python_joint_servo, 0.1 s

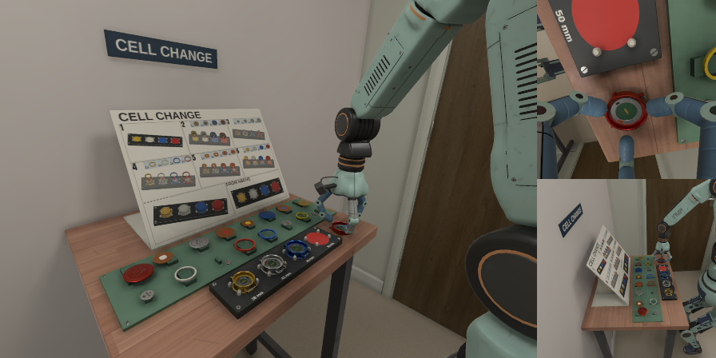R joints 25 -2 130 7 40 14, 287 -137 877, 1 -1 -100, 72 -69 1, 48, tips 0 -32 133, 27 16 133, -28 16 132. Torso joints 155. Base. Camera 27 396 1179, 67 -67 -31, -70 -71 3
arm.servo_j([0.434, -0.027, 2.275, 0.124, 0.706, 0.246])
arm.gripper.move(0.048)
arm.move_thumb(0.000, -0.032, 0.133)
arm.move_index(0.027, 0.016, 0.133)
arm.move_middle(-0.028, 0.016, 0.132)
torso.move(0.155)
base.move(0.000, 0.000, 0.000)

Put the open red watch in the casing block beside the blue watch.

arm.servo_j([0.435, -0.012, 2.283, 0.127, 0.685, 0.249])
arm.gripper.move(0.052)
arm.move_thumb(0.000, -0.034, 0.135)
arm.move_index(0.029, 0.017, 0.135)
arm.move_middle(-0.030, 0.017, 0.135)
